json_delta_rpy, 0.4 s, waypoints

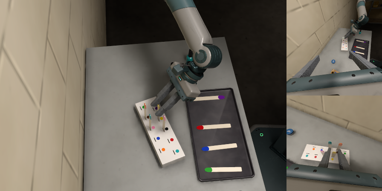R 498 -408 115, 59 -22 -78, -35 -94 0, 30. L 688 -9 375, -5 -79 -62, -99 10 -5, 128. Camera 912 35 1144, -34 -42 -84, -74 67 -4

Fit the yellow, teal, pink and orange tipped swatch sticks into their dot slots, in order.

{"right": {"position": {"x": -7.6, "y": 3.4, "z": 28.1}, "rotation": {"roll": 0.0, "pitch": -0.1, "yaw": 0.0}}, "left": {"position": {"x": -0.2, "y": 0.1, "z": 0.1}, "rotation": {"roll": -0.1, "pitch": -0.1, "yaw": 0.0}}}
